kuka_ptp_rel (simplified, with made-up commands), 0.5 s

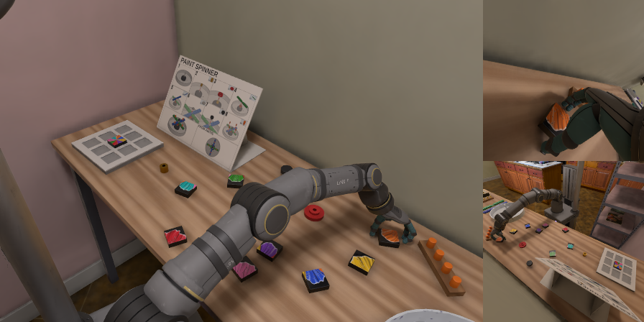R joints -14 64 -17 45 -17 49 61, 696 3 858, 0 0 -100, 73 -68 0, 68, tips 13 -1 105, 18 80 105, 3 80 105. Torso joints 499. Base. Camera 24 -311 1556, 44 67 -60, 85 -53 2

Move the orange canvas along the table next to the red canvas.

GRIP(41.5)
SET_thumb({thumb_x 0.0, thumb_y 10.6, thumb_z 0.1})
SET_index({index_x 0.0, index_y -14.5, index_z 0.1})
SET_middle({middle_x 0.0, middle_y -15.0, middle_z 0.1})
